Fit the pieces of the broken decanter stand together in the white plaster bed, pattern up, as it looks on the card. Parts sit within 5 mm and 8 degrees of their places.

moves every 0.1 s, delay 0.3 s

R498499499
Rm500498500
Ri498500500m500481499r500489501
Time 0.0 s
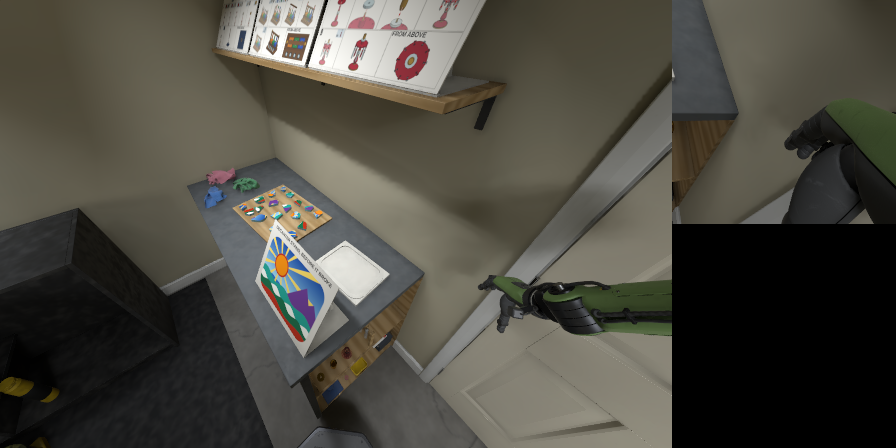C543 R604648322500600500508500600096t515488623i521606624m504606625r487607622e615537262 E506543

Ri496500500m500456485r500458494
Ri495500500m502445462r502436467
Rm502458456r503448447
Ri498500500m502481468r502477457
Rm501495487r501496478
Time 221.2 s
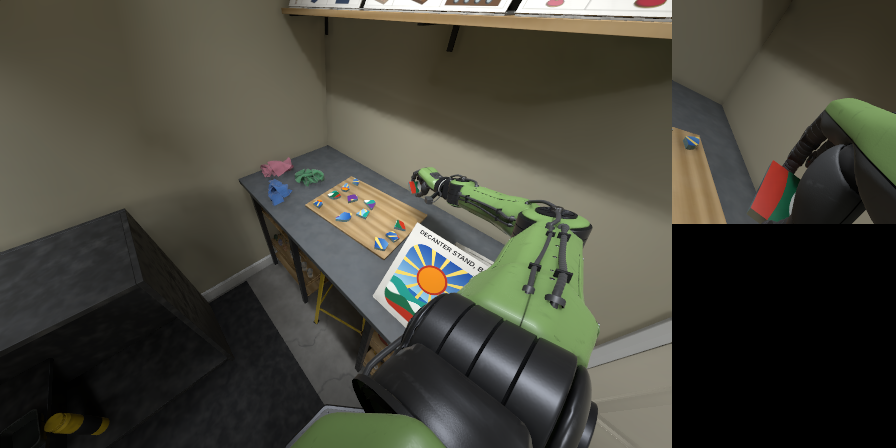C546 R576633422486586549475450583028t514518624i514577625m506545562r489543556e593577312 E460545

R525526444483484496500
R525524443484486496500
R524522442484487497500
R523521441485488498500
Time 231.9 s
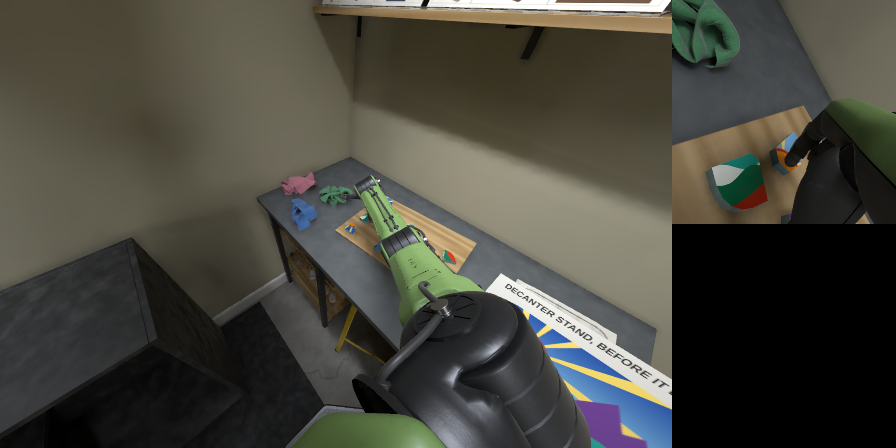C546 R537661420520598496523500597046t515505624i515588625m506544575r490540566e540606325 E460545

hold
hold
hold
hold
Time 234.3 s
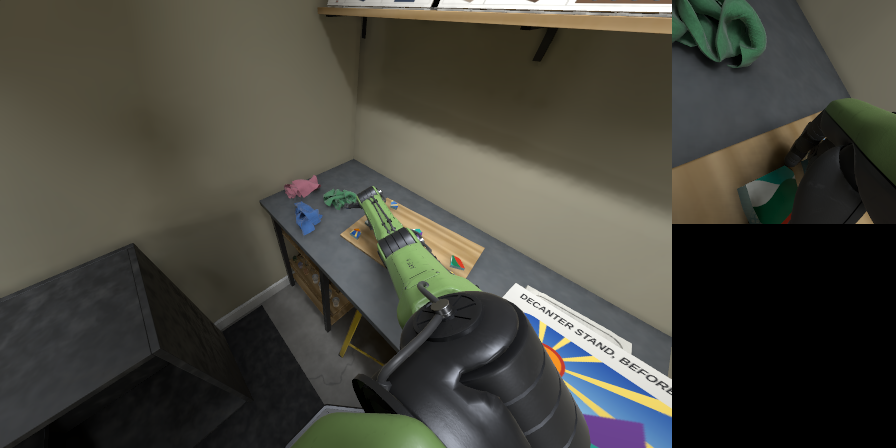C546 R538671419517598496522500598046t515505624i515588625m506544575r490540566e538607326 E460545

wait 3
Rt500510500i500492500
Rt500504500i500498500
Rt501508500i501494500m500500498r500500499
Rt500504500i500495500m500499500r500500501
Ri500495500
Rt500500501i500499500m500500501r500500501
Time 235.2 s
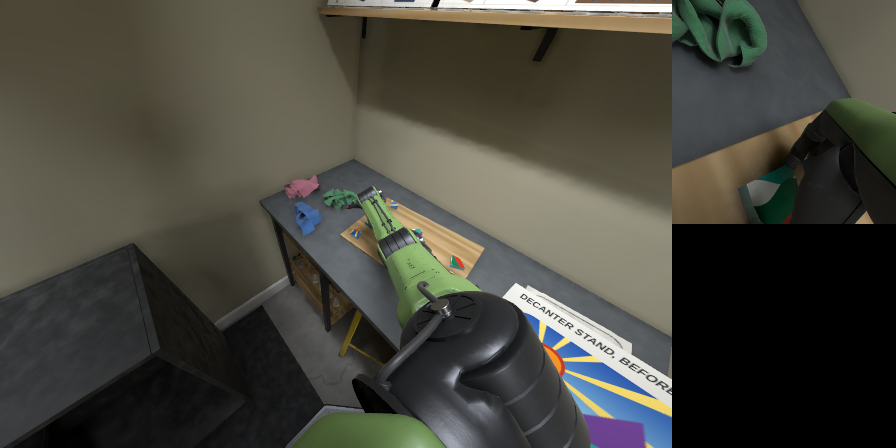C546 R538671419517598496522500598038t515511624i515584625m506544575r490540566e538607326 E460545

Rt501504500i501495500m500500499r500500499
Rt501509499i501491499m500500497r500500497
Rt500512499i501488499
Rm500500497r500500497
R499499499t500513499i501488499m500500497r500500497
R499495499m500500497r500500497
R499490500500500499500m500500497r500500497
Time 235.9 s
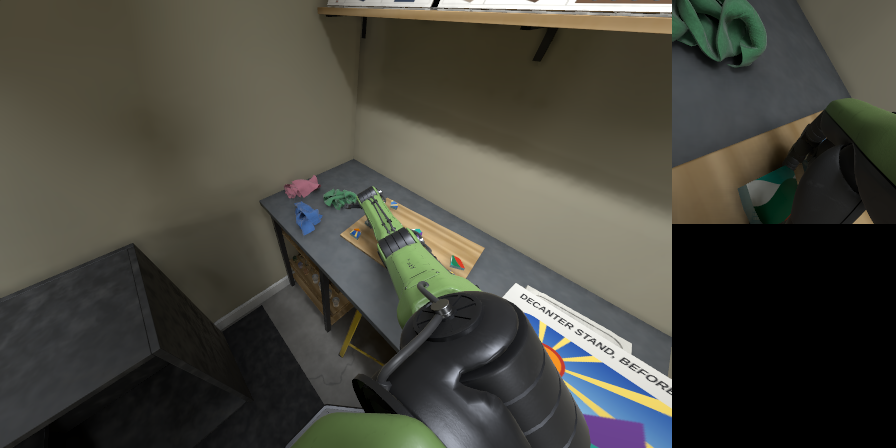C546 R538671419517598496522500598034t516513624i515581625m506543572r490540564e538607326 E460545

R499484500500500498500
R498485500m500500497r500501497
R498491499
Rm500500497r500501498
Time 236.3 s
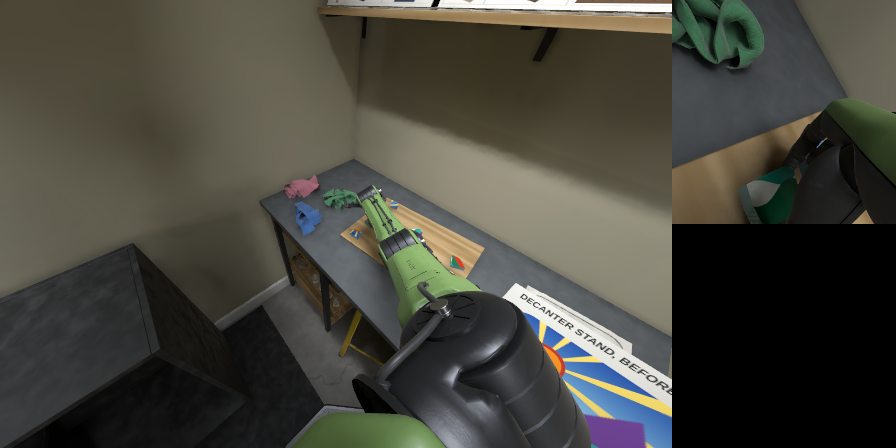C546 R538669419518598496522500597033t515514625i515581625m506543568r490540561e539607325 E460545

R499501500500500500500
R499501500m500501498r500501499
hold
R498498499
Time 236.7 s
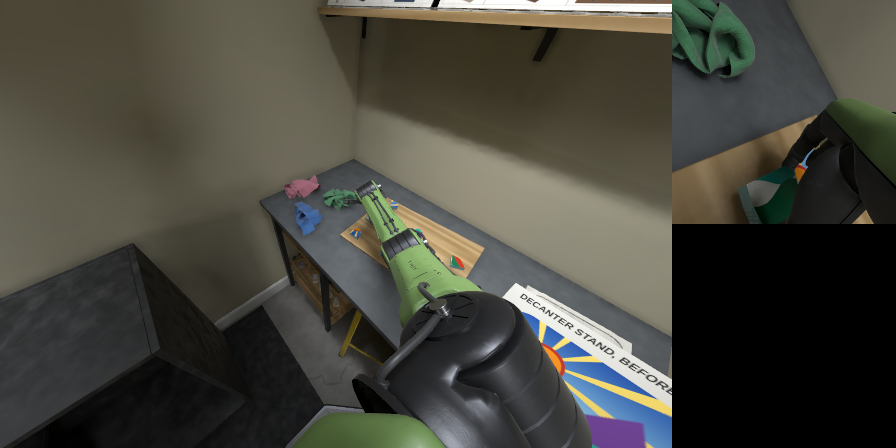C546 R538665419520598496522500597033t515514625i515581625m506543565r490541558e540608325 E460545

R498492499m500501499r499501499e499490501
R499483500e499480501
R499475500e499474501
R499474499e500475501
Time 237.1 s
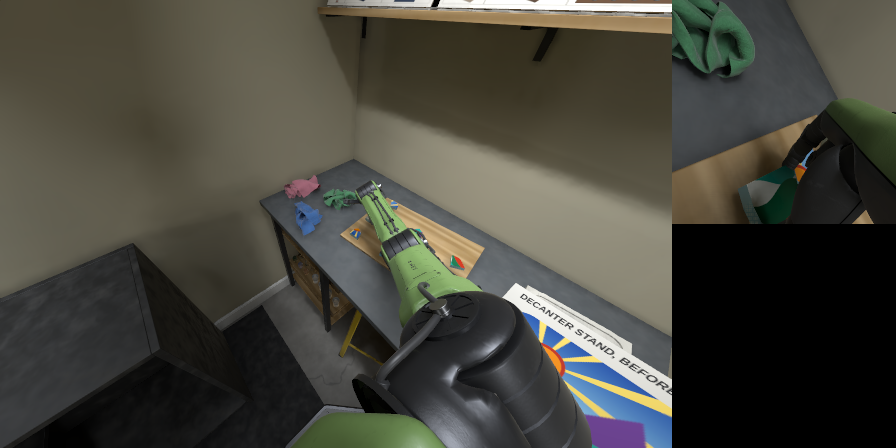C546 R538665419520598496522500597034t515514625i515581625m506544563r490542557e540607325 E460545

R499476499e500476501
R499482499e499477501
R499491499
hold
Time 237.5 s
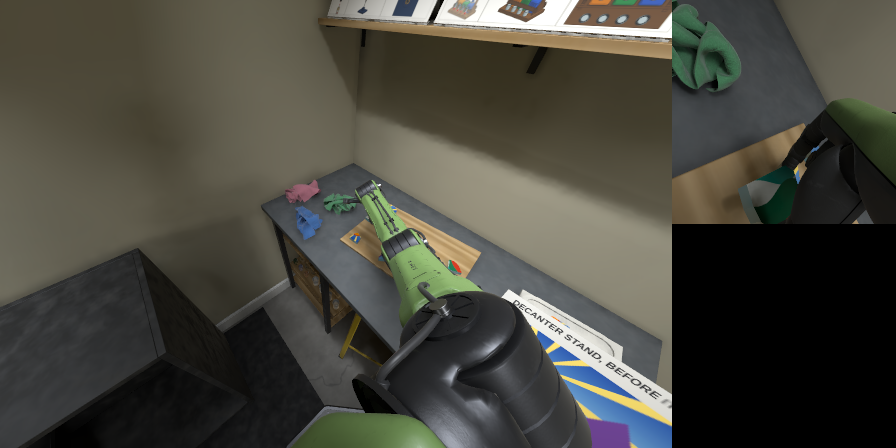C546 R538665419520598496522499597034t515514625i515581625m506545563r489543556e540607325 E460545

hold
hold
hold
hold
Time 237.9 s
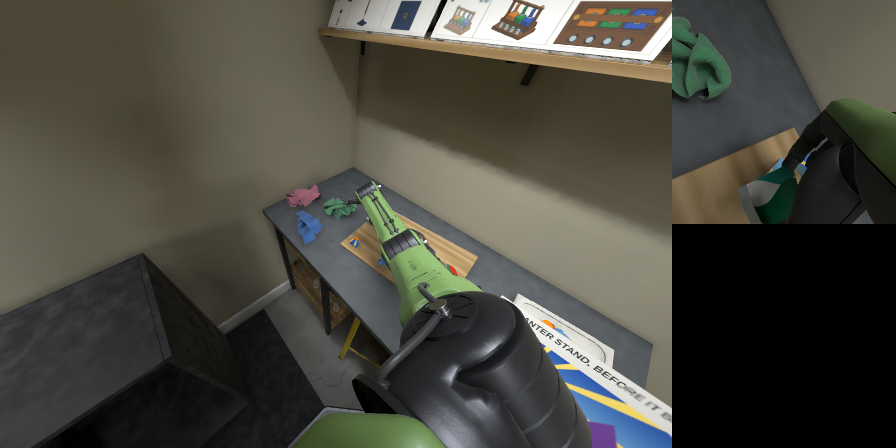C546 R538666418520598496522500597034t515514625i515581625m506545563r489543556e540608325 E460545

B493500500
B479500500
B462500501
B452500502
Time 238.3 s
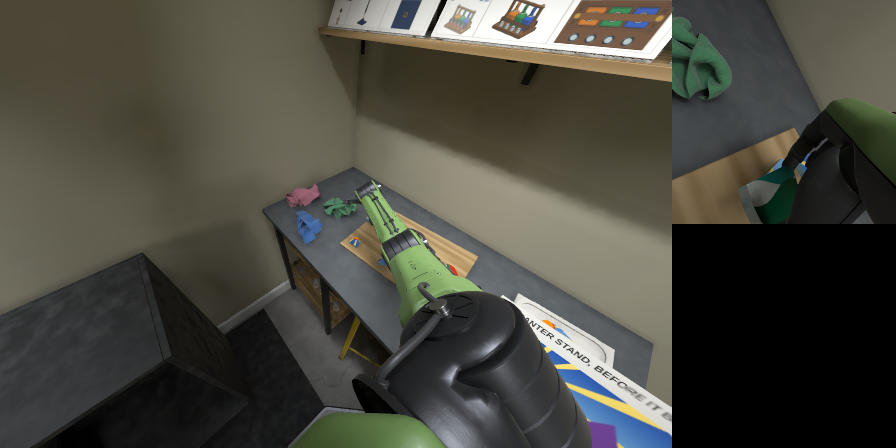C546 R538665419520598496522500597034t515514625i515581625m506545563r489543556e540608325 E460545

R502496495 B449500502
B456500502
B469500501
hold
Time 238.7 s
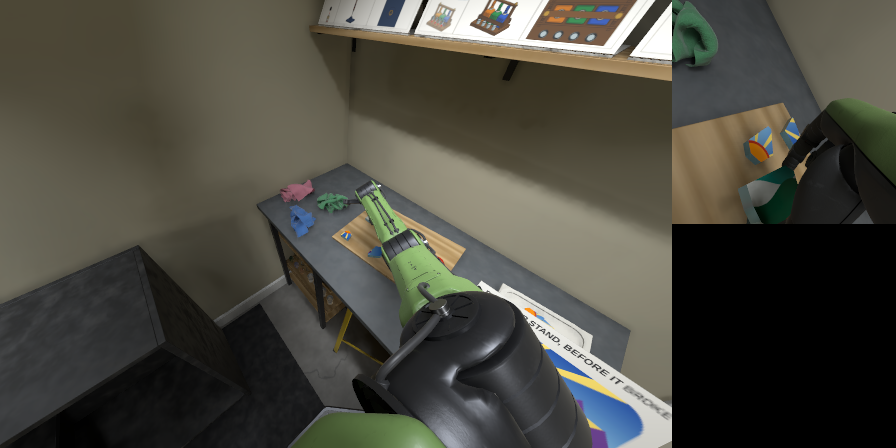C546 R538665418520598496523500597034t515514625i515581625m506545563r489543556e538608326 E460545

hold
hold
Rt502512499
hold
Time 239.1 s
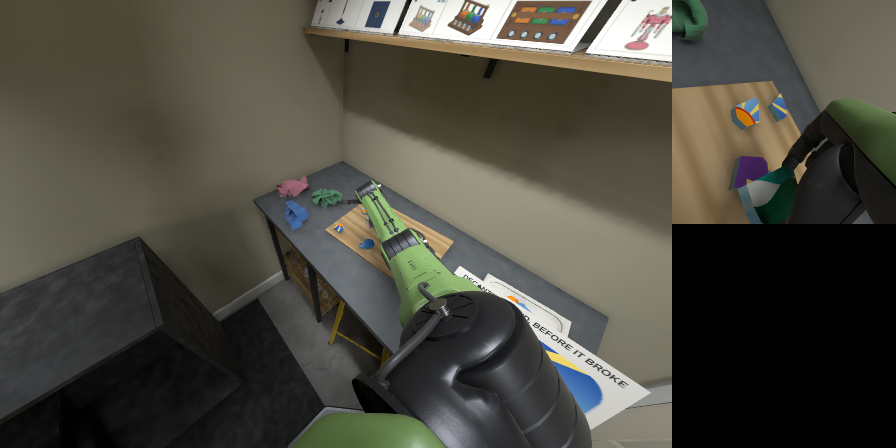C546 R537665419519598496522499597034t515514625i515581625m506545563r489543556e539608326 E460545

hold
hold
hold
hold
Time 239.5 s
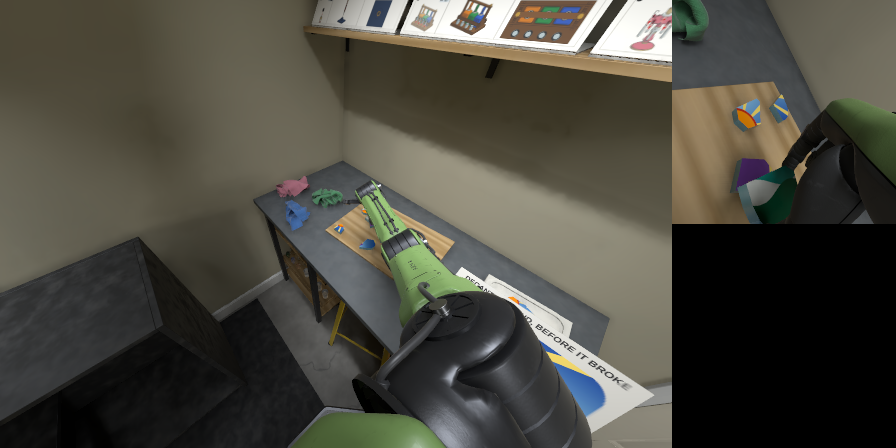C546 R538665419520598496522500597034t516514625i515581625m506545563r489543556e540607325 E460545

hold
R500500498500501500500t500512498
R503502495499505501500
R508504490499511502500
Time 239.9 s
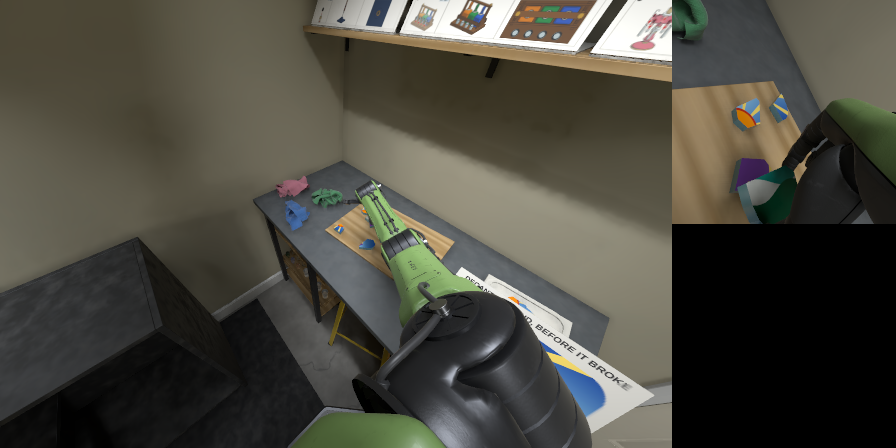C546 R538665419520598496522500597034t517514625i515581625m506545563r489543556e540607325 E460545

R513505483499517503500
R518506478498521503500
R520507475498524502500
R520508472498526502500
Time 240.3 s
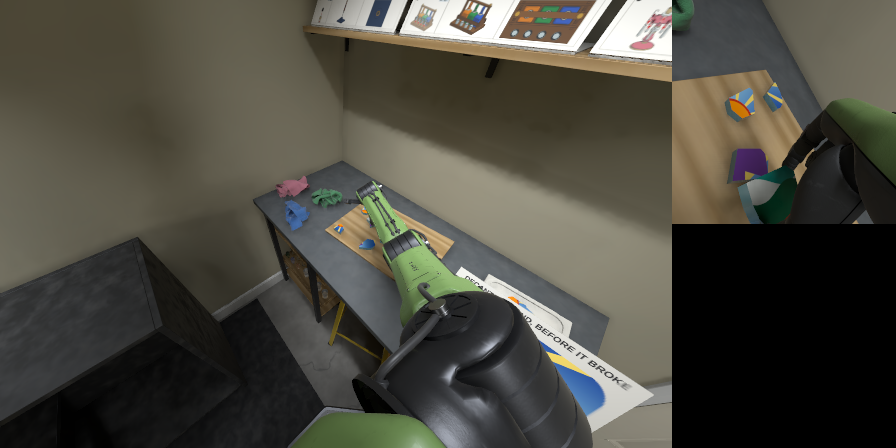C546 R540666416517598493532501595034t516514624i515581625m506545563r489543556e541608324 E460545

R518510470499527501500
R517511468500527499500
R517513466500526498500
R516514464500526497500
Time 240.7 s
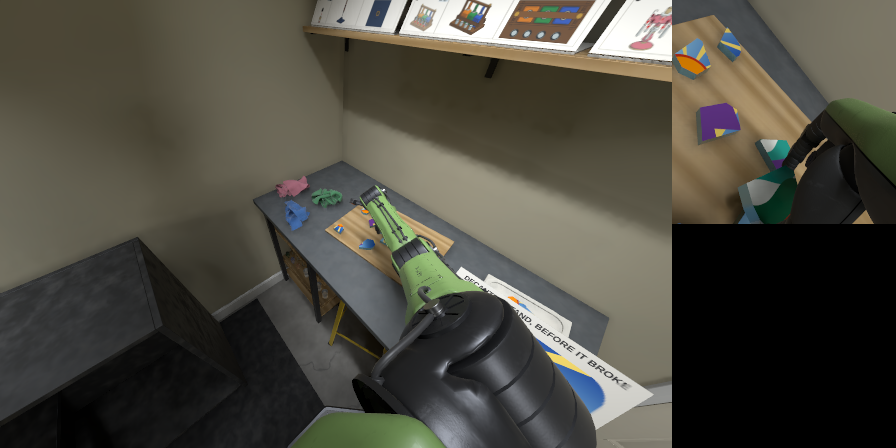C546 R548669405510598486563505578034t516514624i515581625m506545563r489543556e546611321 E460545

R514516465500524497500
R510516468500521496500t499512499
R507514473500516497500
R505511479500511497500
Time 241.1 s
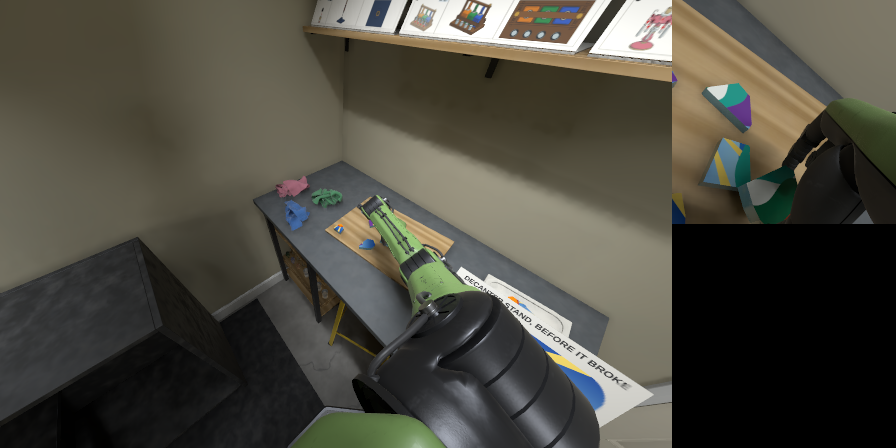C546 R555675392507598483587503550034t516514624i515581625m506545563r489543556e551615317 E460545

R502507488500506498500
R500502495
R499500499
hold
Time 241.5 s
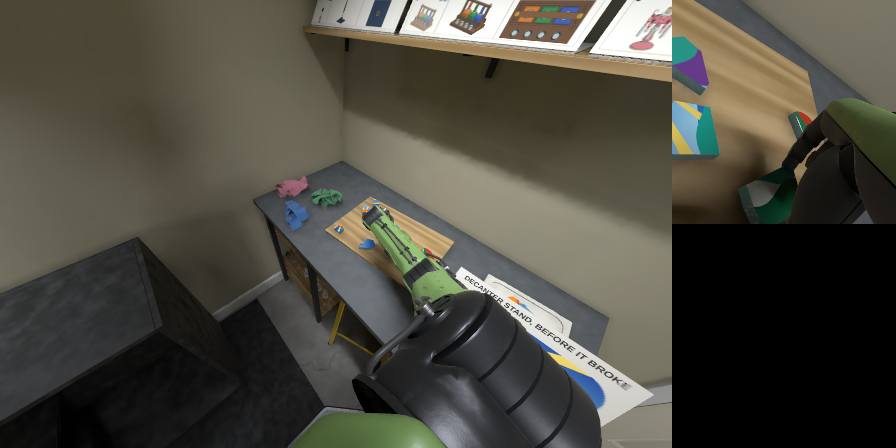C546 R559680382507598483595498531034t515514624i515581625m506545563r489543556e553618312 E460545

R499501500
R498505500500501501500
R497509500
R498511500500501501500
R499510500501500501500
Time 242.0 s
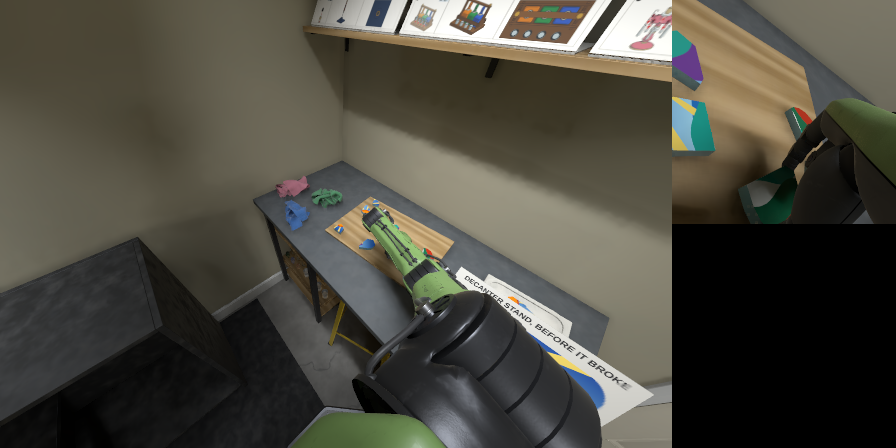C546 R559680381507598482595498530034t515514624i515581625m506545563r489543556e554618312 E460545

R499508500501499501500
hold
R499502499
hold
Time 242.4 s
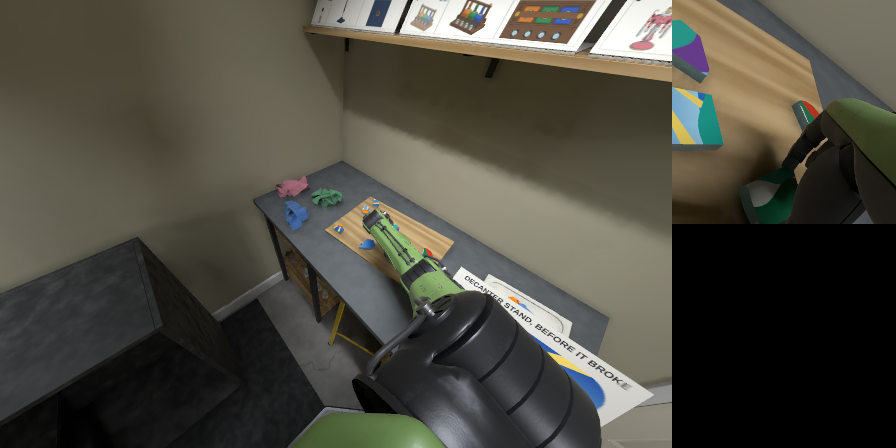C546 R559684381505598482596500529034t515514624i515581625m506545563r489543556e552619312 E460545

hold
hold
Rt500506500i500494500
Rt499500500i500499500
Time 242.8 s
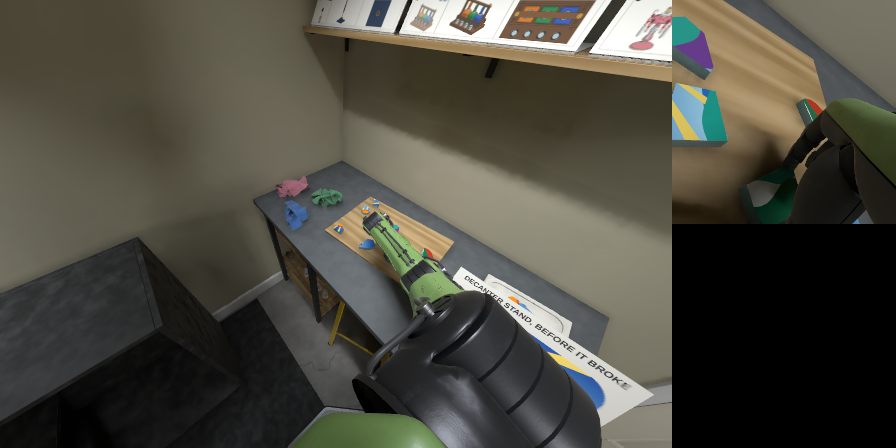C546 R559685381505598483596500530034t515514624i515581625m506545563r489543556e552619312 E460545

Rt500499500i500501500
Rt500497500i500503500
Rt500497500i500504500
Rt500495500i500504500m500499503r500499502
R499501500i500502500m500499507r500499505
Rt500498500m500498507
R499499500m500499507r501499506
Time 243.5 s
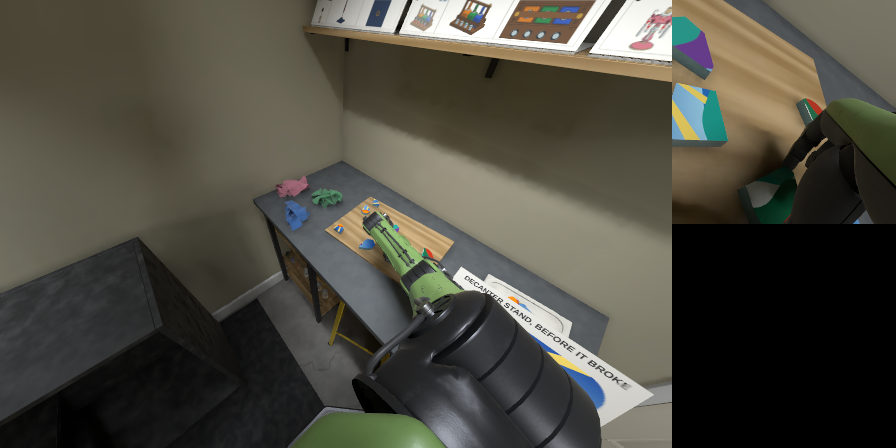C546 R559685381505598483596500530039t515511625i515584625m506545563r489543556e552619312 E460545

R498496500499500499500m500500505r501499505
R499491500r501499504
R499487500499500498500r500499503
R499488500m500500501
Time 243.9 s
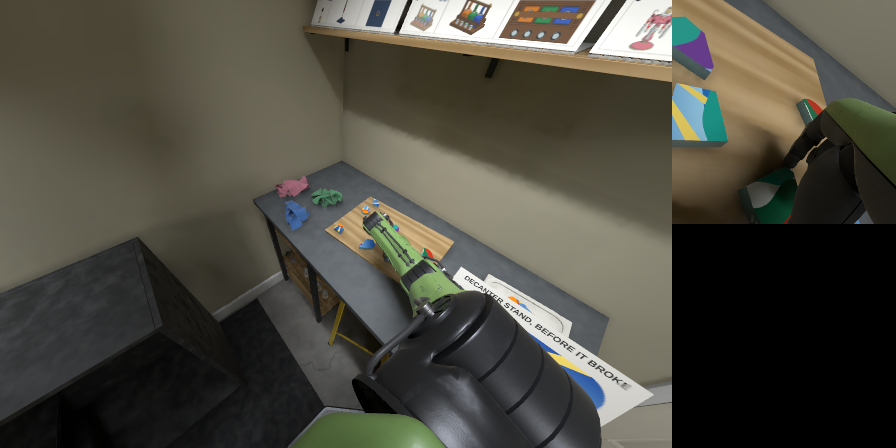C546 R559685381505598483596500530042t515507625i515586625m506543570r490542561e552619312 E460545

R499494500
hold
hold
R502495508504496500500
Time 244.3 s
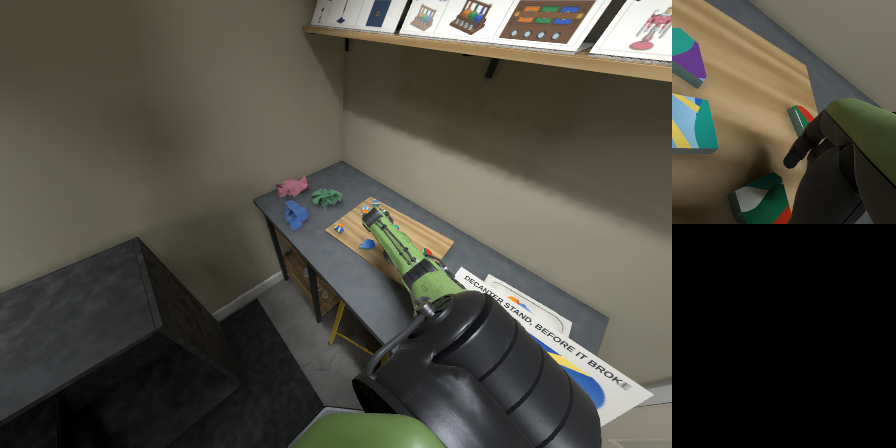C546 R559680381507598482595499530042t515507625i515586625m506544574r490540566e553618312 E460545

R506490518508492500500
R510484527513487499500
R512481532516483499500
R512477534518479498500
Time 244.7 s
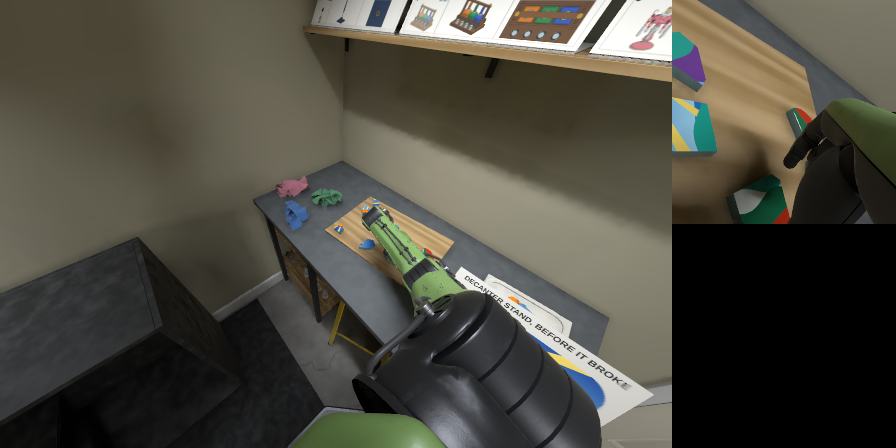C546 R559679383507598484595498531042t515507625i515586625m506543574r490540566e554618312 E460545

R512476534518477497500
R510476530517476496500
R508477526516475496500
R505478522514474496500
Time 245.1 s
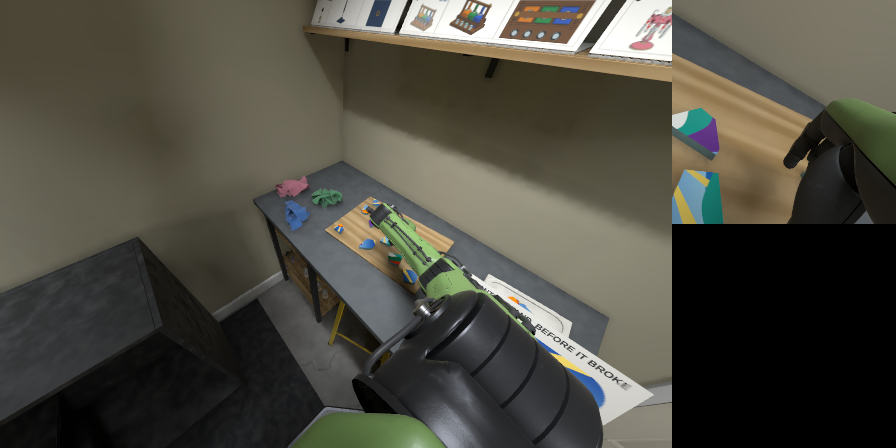C546 R564671396510599506585489551042t515507625i515586625m506543574r490540566e563615310 E460545

R503480518512474496500
R500483512510473496500
R498486508508472496500
R496489502505472495500
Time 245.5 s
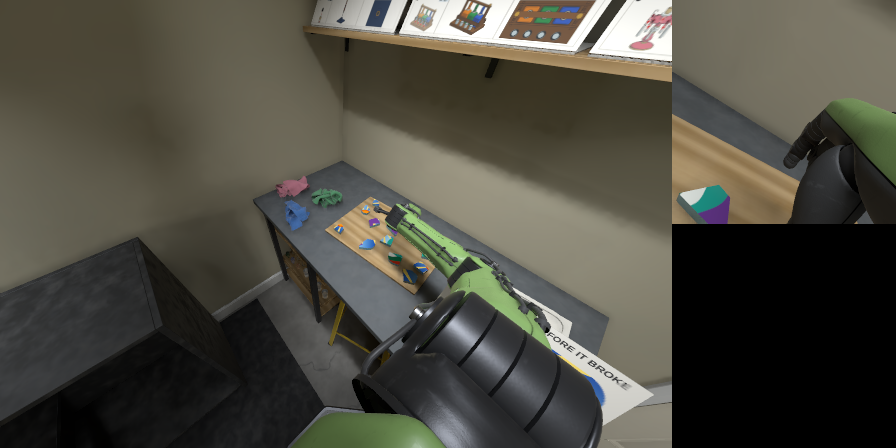C546 R567661408508595531562471573042t515507625i515586625m506543574r490540566e577608307 E460545

R495491498503472495500
R493493493501471496500
R493495489499471497500
R493496484496471497500
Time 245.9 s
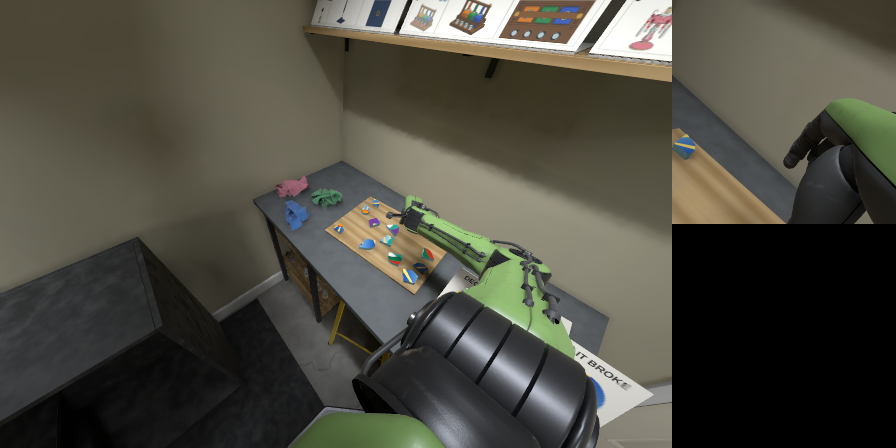C546 R567654413499590543528459587042t515507625i515586625m506543574r490540566e588598306 E460545

R493497481494472497500
R493497478492472497500
R493497476490472497500
R493496474489473497500
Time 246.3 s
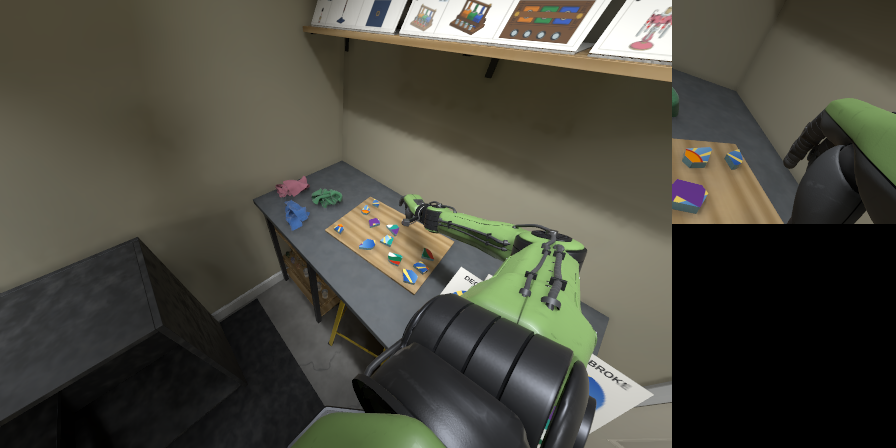C546 R564652409487591539489460591042t515507625i515586625m506543574r490540566e594585307 E460545

R494495472487474497500
R494493471486474497500
R494490471485475497500
R494489474486478497500
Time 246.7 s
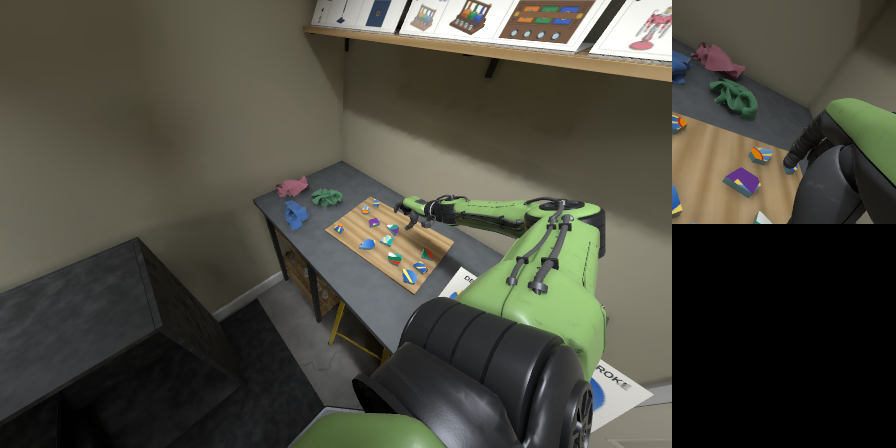C546 R561651399480596521453472584042t515507625i515586625m506543574r490540566e595571311 E460545

R494489477487481497500
R495491481489485497500
R496492486492489498500
R497495492495494499500
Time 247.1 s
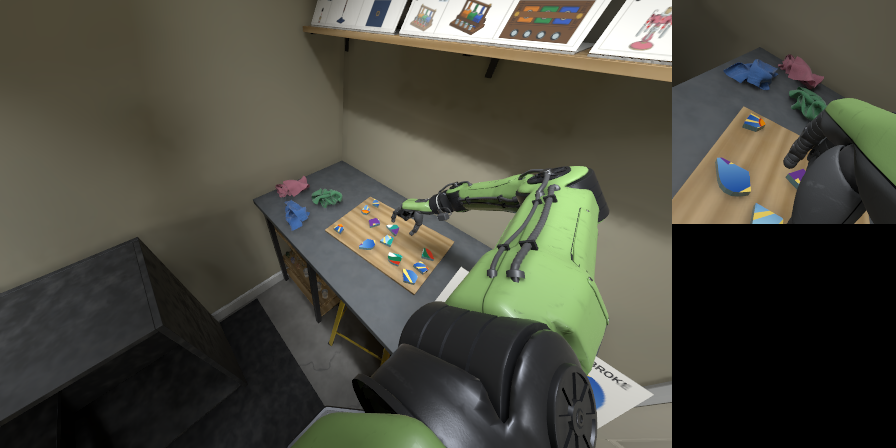C546 R559648387482598495426490566042t515507625i515586625m506543574r490540566e589561318 E460545

hold
hold
hold
hold
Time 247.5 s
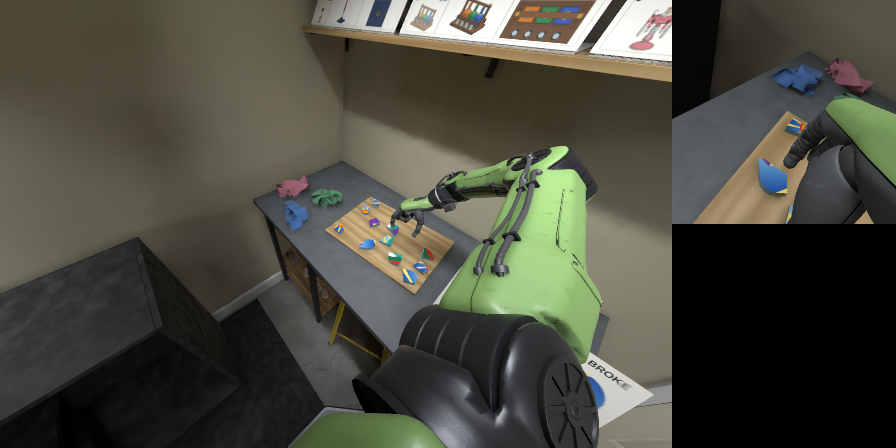C546 R558645381487597481415499553042t515507625i515586625m506543574r490540566e585556322 E460545

hold
R499500498
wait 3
R499502499
R499506499e500507500
R500513499e500513500
R500520499e501520499
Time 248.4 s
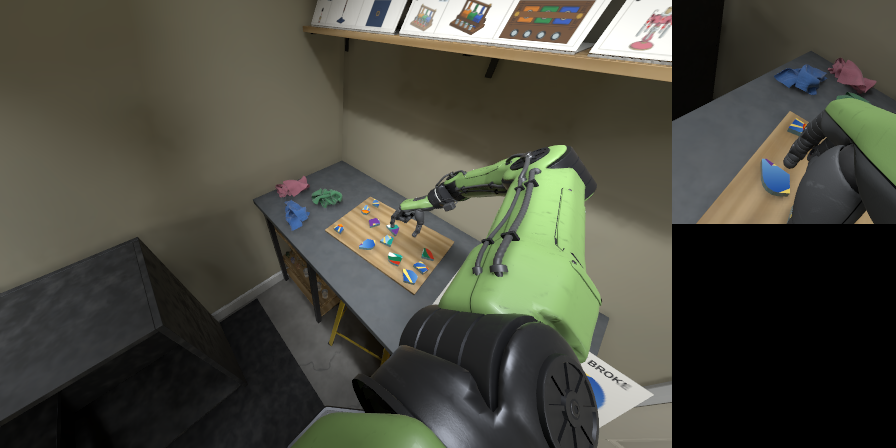C546 R558645381487597480415500553042t515507625i515586625m506543574r490540566e585556323 E460545

R500526499e501524499
R499531499e501525499
R499529499e501525499
R499525500e501524499
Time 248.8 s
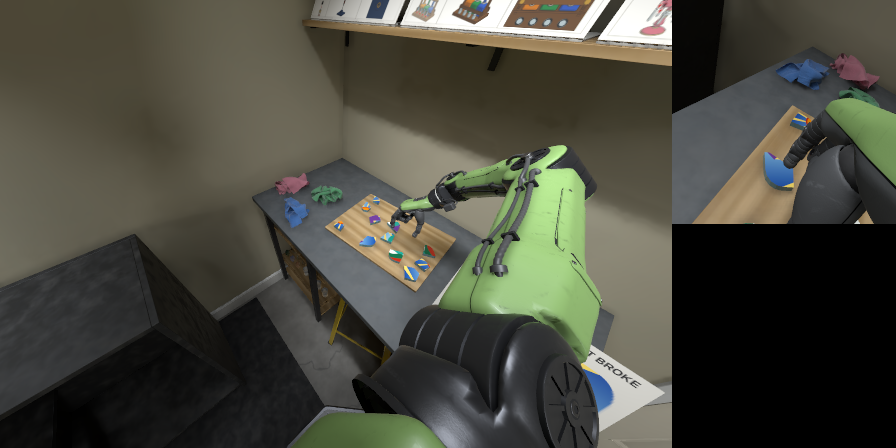C546 R558645381487597480415500553042t515507625i515586625m506543574r490540566e585555323 E460545

R499524500e500523500
R499525500e500523500
R499525500e500524500
R499525500e500524500
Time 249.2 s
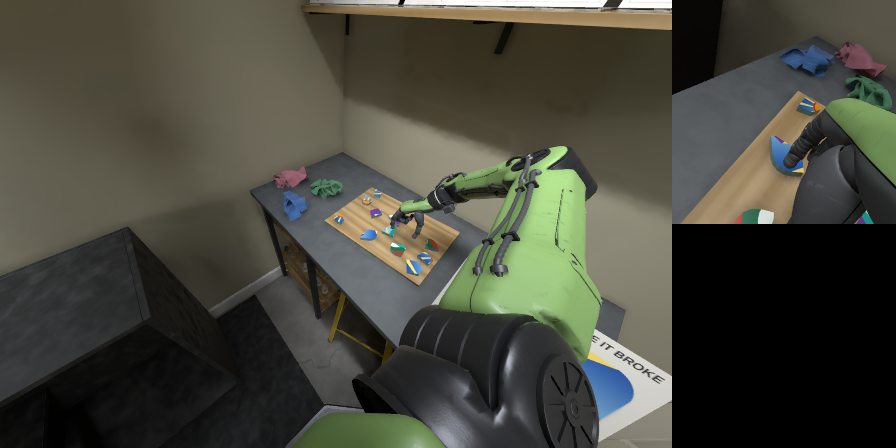C546 R558646381487597481416500554042t515507625i515586625m506543574r490540566e585555322 E460545

R499525500e500524500
R499524500e500524500
R500520500e500523500
R500513500e499518501
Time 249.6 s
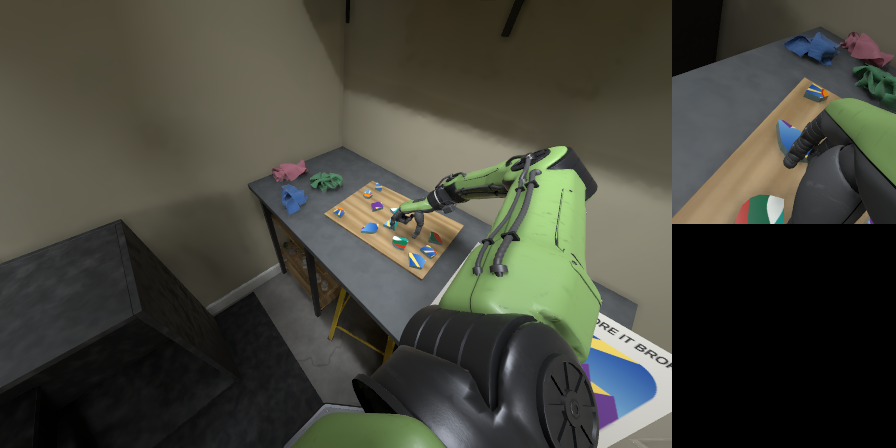C546 R558646381487597481416500554042t515507625i515586625m506543574r490540566e585555322 E460545

R499506500e500508500
hold
hold
hold
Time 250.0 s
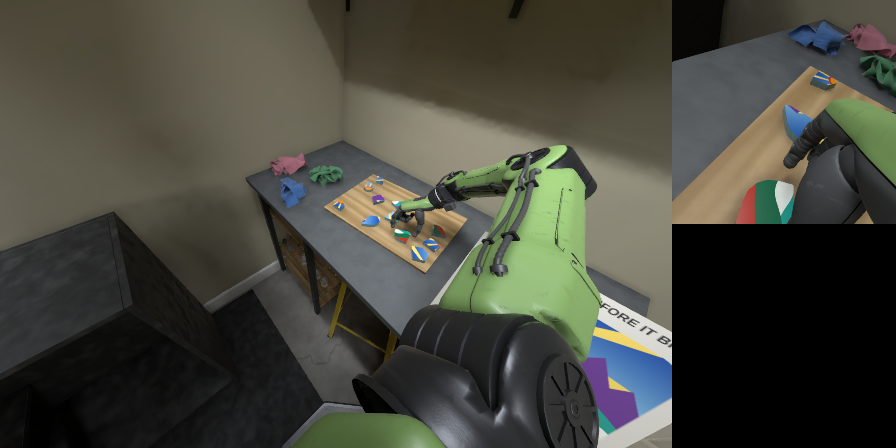C546 R558645381487597480415499553042t515507625i515586625m506543574r490540566e585556322 E460545

hold
R500507498501501499500
R499513498503503498500
R499514498503503497500
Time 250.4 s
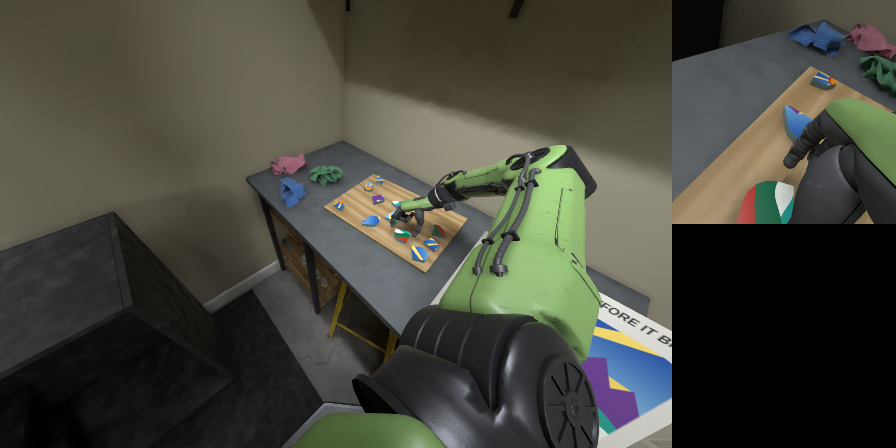C546 R558645381487597480415499553042t515507625i515586625m506543574r490540566e585556323 E460545

R499511498503502497500
R499507498
R499505499502501499500
hold
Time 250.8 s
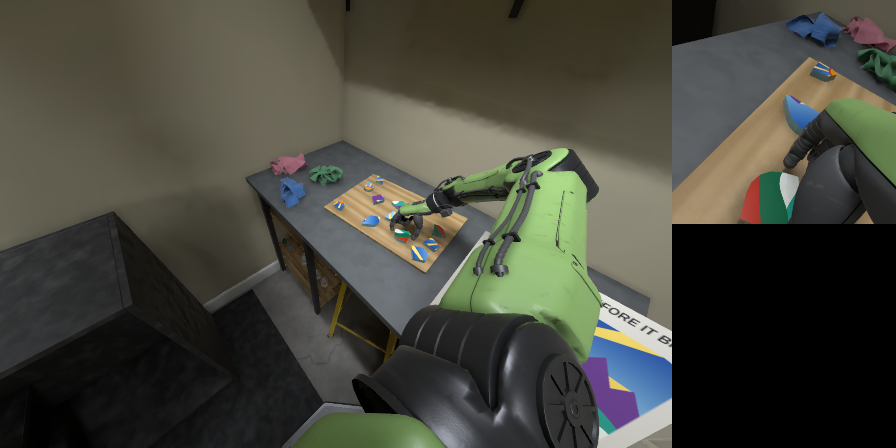C546 R558649381489598484417500556042t515507625i515586625m506543574r490540566e585557322 E460545

hold
hold
Rt500507500i500492500
Rt500511500i500488500
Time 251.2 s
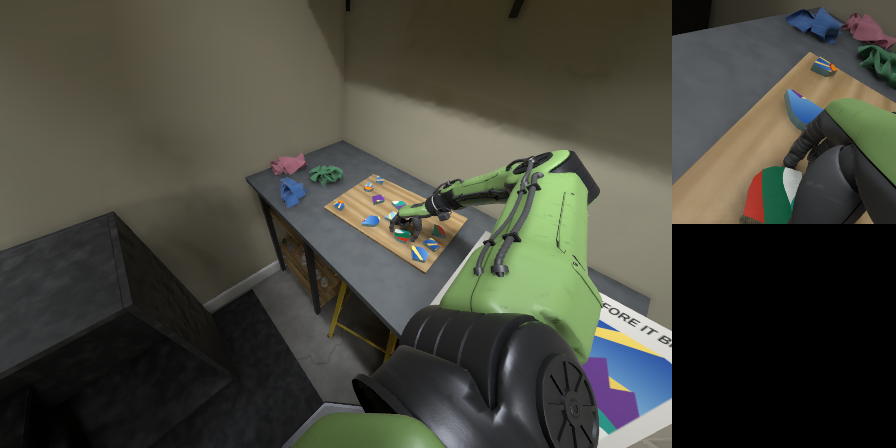C546 R558651381490598486418500557042t515507625i515586625m506543574r490540566e586558322 E460545

hold
Rt500499500i500499500
Rt501503499i501496499m500500498r500501498
Rt501508499i501492499m500500497r500500497
R500499499499499500500t501509499i501491499m500500497
R500495499498499501500t501513499i501488499m500500497r500500497
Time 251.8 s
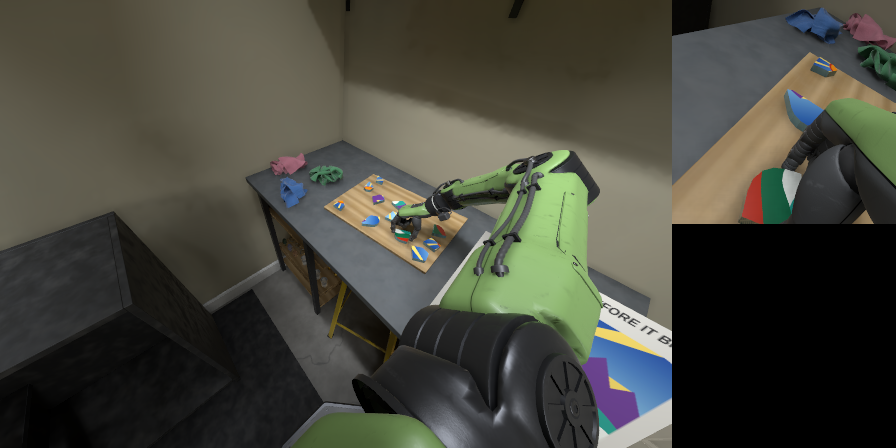C546 R558651381490598486418500557034t515513625i515579626m506543574r490540566e586558322 E460545

R499490499497499502500m500500497r500500497
R499484500496499504500m500500497
R500484500496499503500i501488498m500500497r500500497
Rm500500497
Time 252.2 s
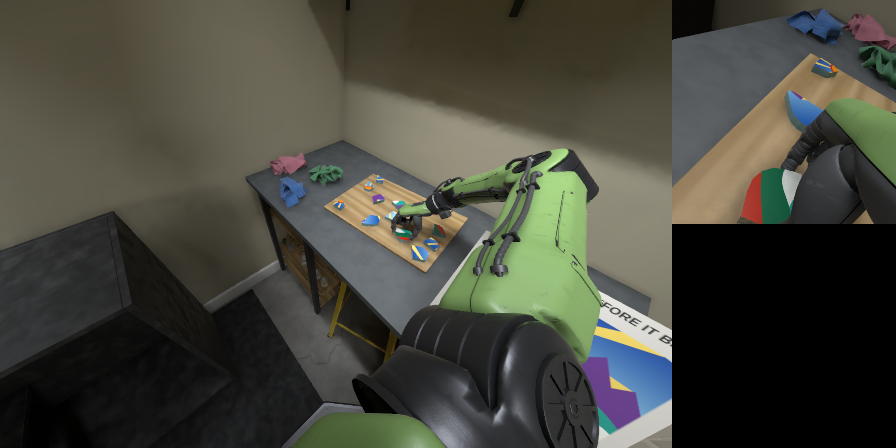C546 R558649381489598484417500556031t515514624i515578625m506544570r490540562e586557322 E460545

hold
R499500498t500512498m500500497r500501497
hold
R499498498
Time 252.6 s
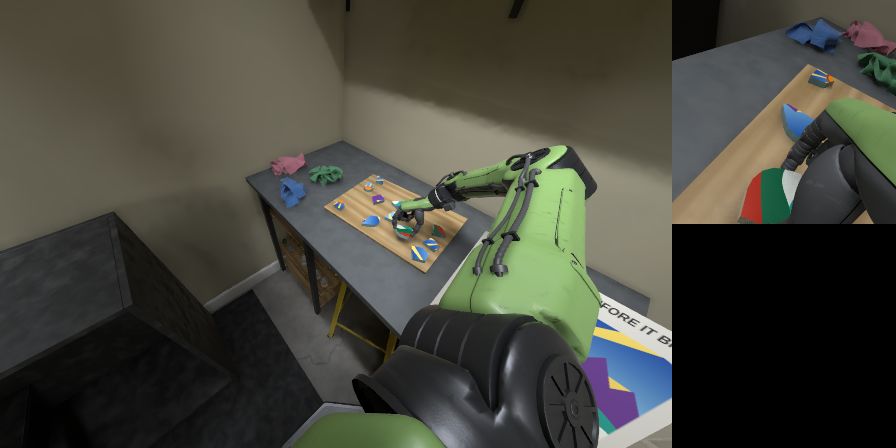C546 R558645381486597479416500555031t515514625i515578625m506544566r490540559e585556322 E460545

R499493499m500501498r500501499e500494500
R499485499e500486500
R499477499e500480500
R499471498500500500500e500476500
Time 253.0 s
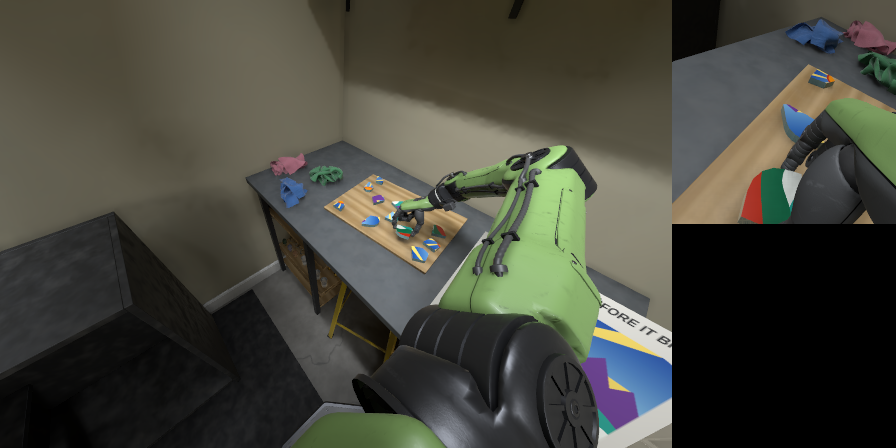C546 R558645381486597479416500555031t515514624i515578625m506544564r490541556e585557322 E460545

R499470497e500475500
R499472497e500476500
R499474498e500476500
R499475498e500477500
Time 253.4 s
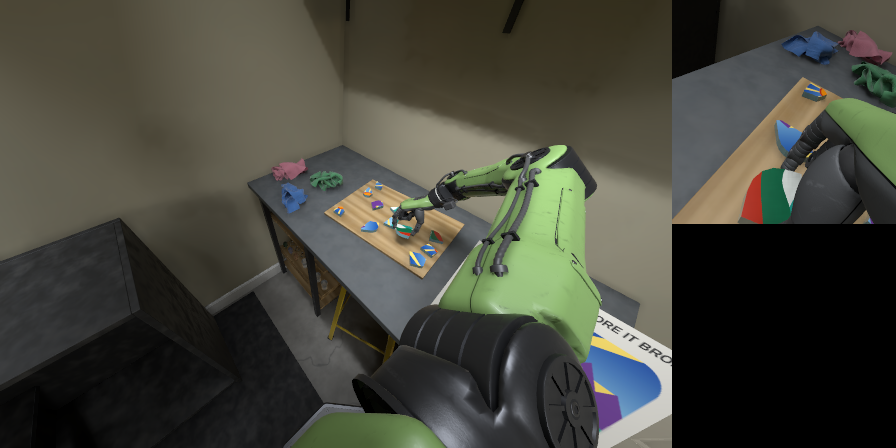C546 R558644381486597479416500555032t515514624i515578625m506545562r490542556e585557323 E460545

R499475497e500477500
R499475497e500477500
R499477497e501477499
R500483497e502479499
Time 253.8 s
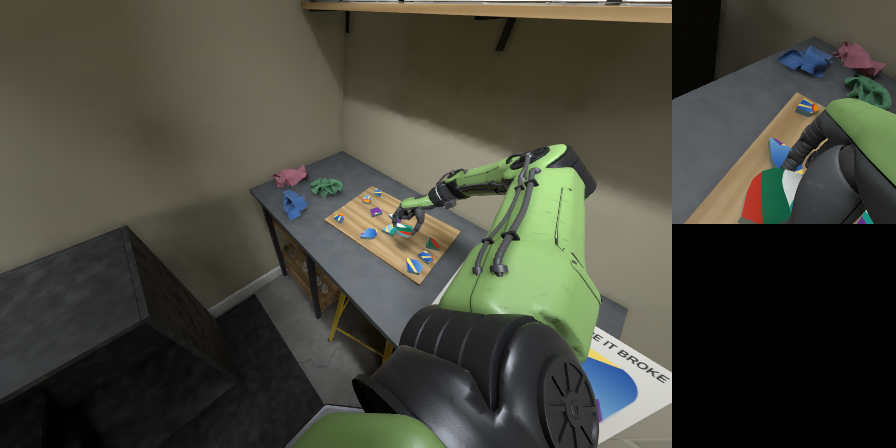C546 R558644381486597478416500555032t515514624i515577625m506545562r490542556e584557323 E460545

R500491497
R499497498
hold
hold
